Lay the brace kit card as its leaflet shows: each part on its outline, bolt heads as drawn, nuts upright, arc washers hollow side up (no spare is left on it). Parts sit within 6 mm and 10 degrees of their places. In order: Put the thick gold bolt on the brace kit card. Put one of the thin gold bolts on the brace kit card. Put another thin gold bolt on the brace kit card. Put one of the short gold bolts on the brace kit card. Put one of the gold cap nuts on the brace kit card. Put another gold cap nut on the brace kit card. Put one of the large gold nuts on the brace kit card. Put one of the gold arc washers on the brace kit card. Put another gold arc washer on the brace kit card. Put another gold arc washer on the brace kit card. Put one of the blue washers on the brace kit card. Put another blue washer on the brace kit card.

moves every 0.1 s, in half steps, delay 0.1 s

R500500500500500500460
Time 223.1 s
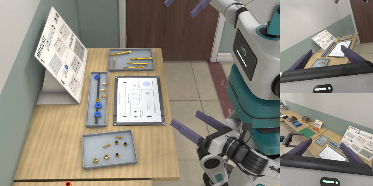C541 R540643533435550442438510578128e578662625 L545699450432507573571533563128e658728406

R494508499502502499460
R484520501504502495460
R472538505509504491500
R462556509511508488500
R454572515513512484460
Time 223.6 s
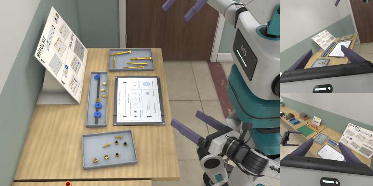C541 R536649534437556446441510580102e578663625 L545699450432507573571533563128e658728406

R450584523518514480460
R451588532519514479460
R453588538517514479467
R457588547516514477500
R461588552516514477500
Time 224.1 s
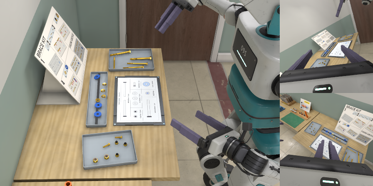C541 R523672542444574463453508588019e576667624 L545699450432507573571533563128e658728406

R464584557516514477500
R469582561514514478500
R471580564514514478500
R474580567513514476500
R478578569511514478500
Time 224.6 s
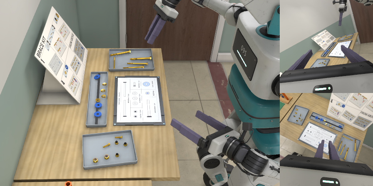C541 R514695558459589480466505594019e579671625 L545699450432507573571533563128e658728406

R480574573510514479500
R484572575510514479500
R485570576510514479500
R486568578510512479500
R492568579508512480500
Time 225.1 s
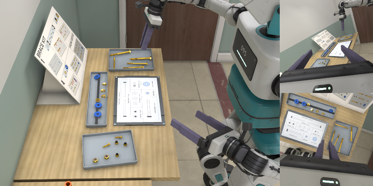C541 R509715579478597492479503598019e581674626 L545699450432507573571533563128e658728406

R493568581508512480500
R496566581506512481500
R497562573506510484500
R498556563505508487500
R500546546503506490500
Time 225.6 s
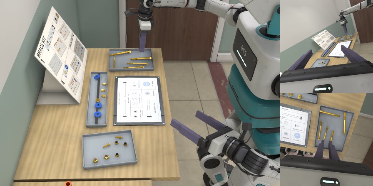C541 R508733600496600498489501599019e581677625 L545699450432507573571533563128e658728406

R501536529503504493500
R500524517
R499512506
R500504503
R500502500
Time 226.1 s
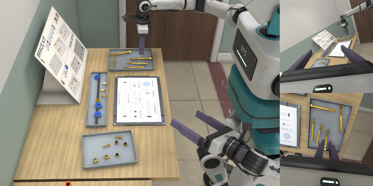C541 R508741606500600500492500600019e581679624 L545699450432507573571533563128e658728406

hold
hold
R500502500
R502518499
R504536499
R503542500
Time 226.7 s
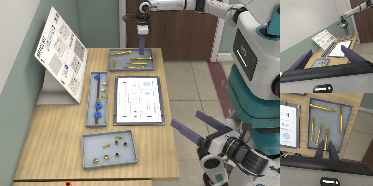C541 R508742606500600500492500600019e581680624 L545699450432507573571533563128e658728406

R500538500
R499526498
R500514500
R501506502
hold
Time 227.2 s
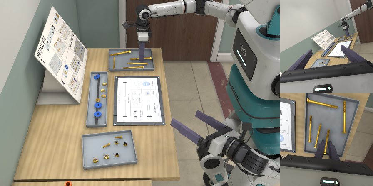C541 R508751605500600500492500600019e581682624 L545699450432507573571533563128e658728406

hold
R500502500500500500481
hold
hold
hold
R499490498
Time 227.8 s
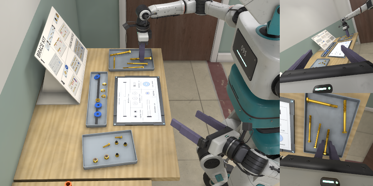C541 R509751606500600500492500600019e581682624 L545699450432507573571533563128e658728406

R500480500
R500466500
R500458500
R500462500
R500472500
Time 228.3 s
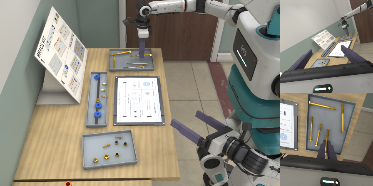C541 R508745606500600500492500600009e581680625 L545699450432507573571533563128e658728406

R500484500
hold
hold
R502500489500506500500
R503498476500512500500
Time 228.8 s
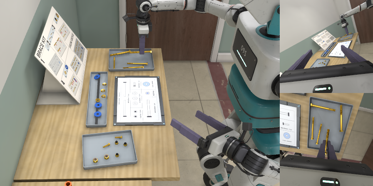C541 R509741606500600500492500600009e581679625 L545699450432507573571533563128e658728406

R502496462500518500500
R504494451500524500500
R506492439500530500500
R507492429499534498500
R507494427499536498500
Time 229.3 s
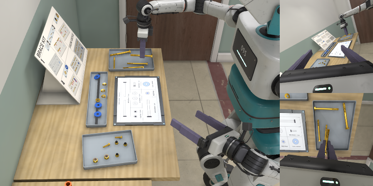C541 R510740594500600500511500599009e579681623 L545699450432507573571533563128e658728406

R506496428500536500500
R508494428500536500500e475510481
R508494428498536501500
R508496428497536500500
R507498427499536498500
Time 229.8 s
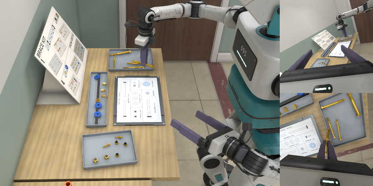C541 R511738574499600500544500590009e572685618 L545700450432507573571533563128e658728406

R506498428500536500500
R507498427500534500500e467500470
R508498428499536498500e465490471
R507498429499536498500e465492468
R508502428500536500500e466500462
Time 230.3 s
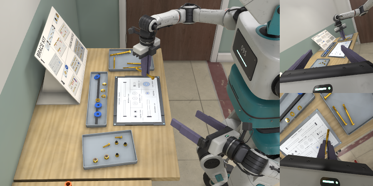C541 R513738554500600500572500570009e562686609 L545699450432507573571533563128e658728406

R507502427498536501500e467500460
R507502427498536501500e467496460
R508504428499536498500e468502454
R507506429499536498500e471508452
R507508429498536501500e475514447
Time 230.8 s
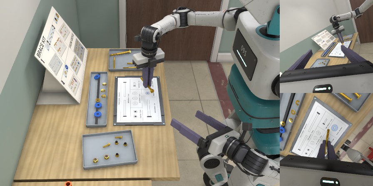C541 R515739534500600500591500542009e553686597 L545700450432507573571533563128e658728406

R508514428498536501500
R507520429500534500500
R505530441500530500500
R505538455498522501500
R504540475498512501500
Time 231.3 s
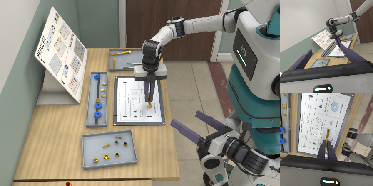C541 R517744516500600500599500510009e547691583 L545700449432507573571533563128e658727406

R501532492
R500520497500502500500
R500510500
R500504500
hold
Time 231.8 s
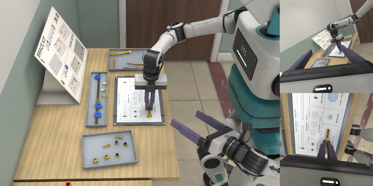C541 R517751512500600500600500504009e547695580 L545699450432507573571533563128e658727406

hold
R500502500500500500510
R500502500500500500508
hold
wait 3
R498492501
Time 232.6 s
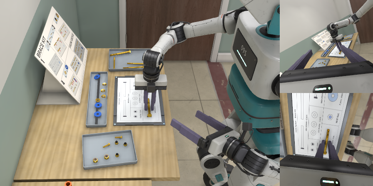C541 R517751512500600500600500504017e547695580 L545699450432507573571533563128e658727406

R500476503
R498462511503494500500
R497454527506484501500
R495458545508476501500e493462525
R493468556511472502500e495446538
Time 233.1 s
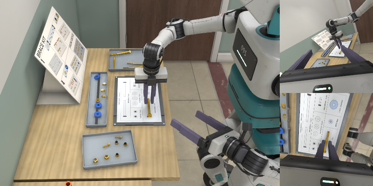C541 R516743516499600503599501512017e546691581 L545700450432507573571533563128e658727406

R492478562514468502500e498440538
R493484563514466502500e505454538
R493488563512466504500e512472538
R491490565512468504500
R491492565513468505500
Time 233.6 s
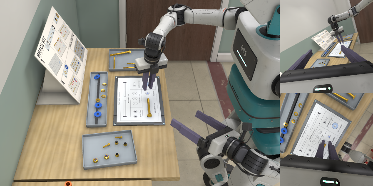C541 R515738534493599514591500542017e547679592 L545699450432507573571533563128e658728406

R490494563512468506500
R492496562510468508500
R491496565511468509500
R491496565511466509500
R490496563510466510500
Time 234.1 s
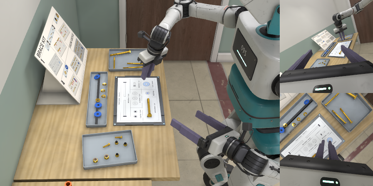C541 R512736551481596520573500568017e555676605 L545700450432507573571533563128e658727406

R492498562510468510500
R493500563509468509500
R490500563507468510500
R490500563506468513500
R490502563506466513500
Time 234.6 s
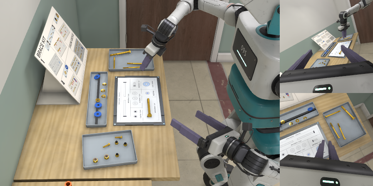C541 R510736569465592519549500587017e570672619 L545699450432507573571533563128e658727406

R491502565506466513500
R491504565504468512500
R490504563504468512500
R490506558504470512500
R490508551501472512500
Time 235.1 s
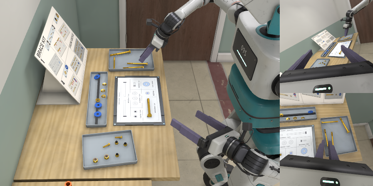C541 R508737586450586510519500598017e592667631 L545699450432507573571533563128e658727406

R490510541501478509500
R492510530500484507500
R494510519501490504500
R495506511
R500504503500498500500
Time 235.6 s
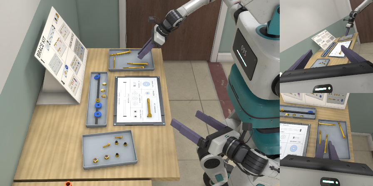C541 R506739595443582502503500600017e604664633 L545699450432507573571533563128e658727406

R500502500
hold
hold
R496518501
R490538500
R487544499
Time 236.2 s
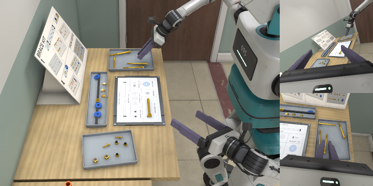C541 R505741595443582502503500600017e604664633 L545699450432507573571533563128e658727406

R487538499
R492526499
R496514501
hold
R500502500
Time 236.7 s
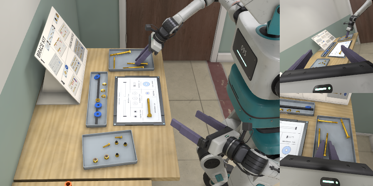C541 R502750595443582502503500600017e599667632 L545699450432507573571533563128e658727406

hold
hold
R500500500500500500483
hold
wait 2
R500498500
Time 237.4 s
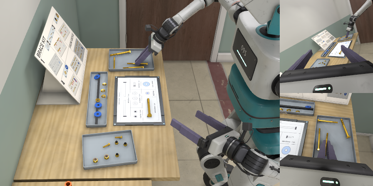C541 R502750595443582502503500600007e599667632 L545699450432507573571533563128e658727406

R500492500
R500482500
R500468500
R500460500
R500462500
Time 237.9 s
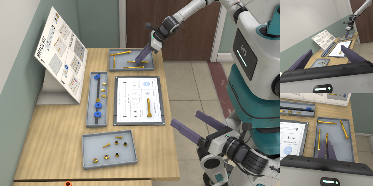C541 R502746595443582501503500600007e600666633 L545699450432507573571533563128e658727406

R500472500
R500486500
R500496500
hold
hold
R498498494500494500500
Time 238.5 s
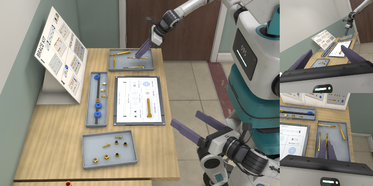C541 R503740595444583501503500600007e602665633 L545699450432507573571533563128e658727406

R496496488500488500500
R493494480500482500500
R492494471500474500500
R490494465498468501500
R491492462498466501500
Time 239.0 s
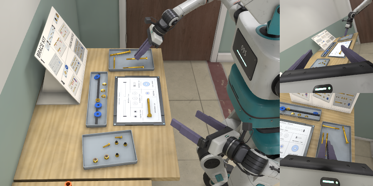C541 R501739591444583494489500599007e601665633 L545699450432507573571533563128e658727406

R491494460500464500500
R490494461500464500500
R490494461500464500500
R490496461500464500500
R491498462500464500500
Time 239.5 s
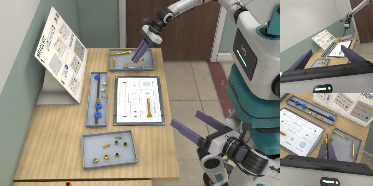C541 R498737580449582475456500590007e597666632 L545699450432507573571533563128e658727406

R492498461500464500500
R491496460501464502500
R490496461501462502500
R490498461500462500500
R490500461500464500500e460504484
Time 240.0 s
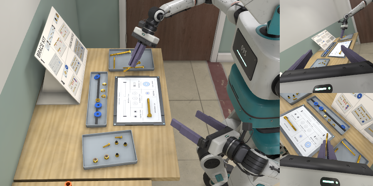C541 R496737569460582459428500570007e589669629 L545699450432507573571533563128e658727406

R490500461500464500500e457504481
R490500461501464502500
R491504460500464500500
R491504460500464500500
R491506460500464500500
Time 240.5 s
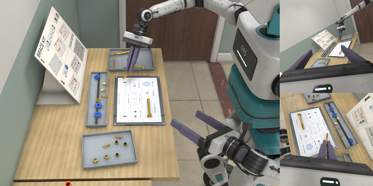C541 R493737558477582448409500541007e577672624 L545699450432507573571533563128e658728406

R490508461501464502500
R490514461501464502500
R491520462500466500500
R493530469500472500500
R494538475500478500500
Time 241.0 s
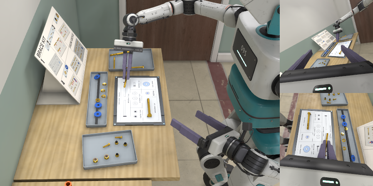C541 R490740548496582443400500507007e563677613 L545699450432507573571533563128e658728406

R497540485501486502500
R498532494
R500520500
R498512501
hold
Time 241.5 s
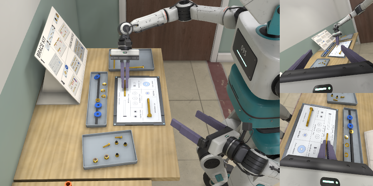C541 R489749544502582443400499496007e558681607 L545699450432507573571533563128e658727406

hold
R498506501499500498511
hold
hold
hold
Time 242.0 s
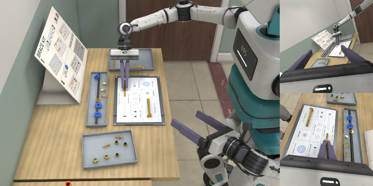C541 R489748544502582442400500496007e558681606 L545699450432507573571533563128e658728406

R500498500
R499484506503500500500
R498470514
R494456526510500500500
R490450539517500500500
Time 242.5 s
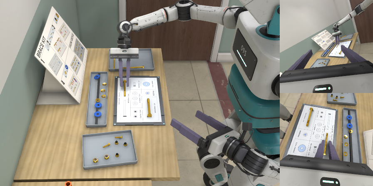C541 R489746545502583444400500496018e558680607 L545699450432507573571533563128e658728406

R486458549527500500500
R482472554533500501500
R481484553536500502500
R481490553537500501500
R481494553537498501500
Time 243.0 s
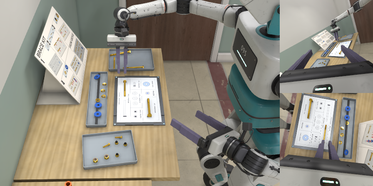C541 R485737558501594466400500496018e555671606 L545699450432507573571533563128e658728406

R481494553536498502500
R481498553537500504500
R481500553538500502500
R482502551537500501500
R481504553536500502500
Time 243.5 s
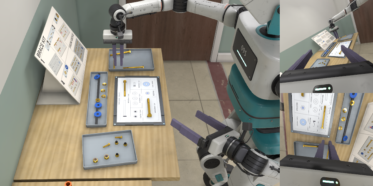C541 R480736573500600500400500495018e550666599 L545699450432507573571533563128e658728406

R481506553537500504500
R482508551537500504500
R483508546533498501500
R484510540527498500500
R489512532521500502500
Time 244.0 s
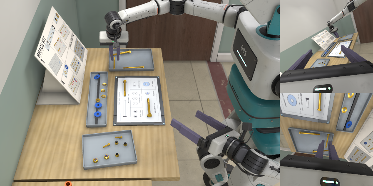C541 R475737587499595533400501495018e545665592 L545699450432507573571533563128e658728406

R493514525516500501500
R496512515
R499510506503500500500
hold
hold
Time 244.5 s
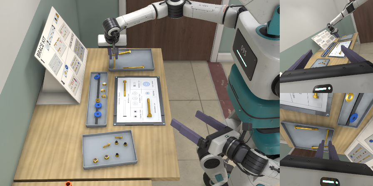C541 R473740593499590544400501495018e544667589 L545699450432507573571533563128e658728406

hold
R500514507
R501530512
R502540513
R500538510
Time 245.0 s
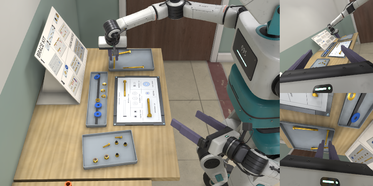C541 R474744594499590544400501495018e544668589 L545699450432507573571533563128e658728406

R500526507
R500516503
hold
R500502500
hold
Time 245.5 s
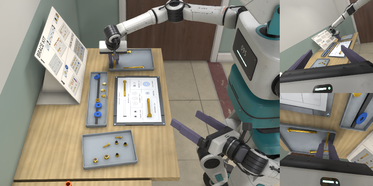C541 R474750596499590544400501495018e544671588 L545699450432507573571533563128e658728406

hold
R500500500500500500482
hold
hold
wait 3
R500494500
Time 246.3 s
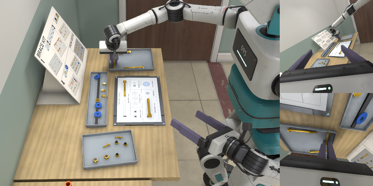C541 R474750596499590544400501495007e544671588 L545699450432507573571533563128e658728406

R500486500
R500474500
R500464500
R500462500
R500466500
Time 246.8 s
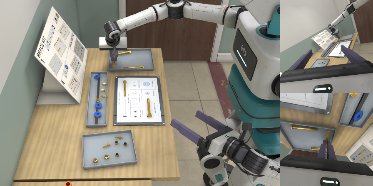C541 R474744596498590544400501495007e544669590 L545699450432507573571533563128e658728406

R500478500
hold
hold
R500500500
hold
R503498493
